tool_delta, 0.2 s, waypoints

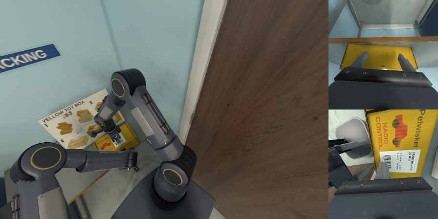R -295 708 345, 8 99 -11, -61 14 78, 0. L -261 762 282, -44 80 40, -74 -8 -66, 90. Base. Camera 827, 0 75 66, 100 0 0

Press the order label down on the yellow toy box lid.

R494502467500500500530 L502486509503503489500 B500500500
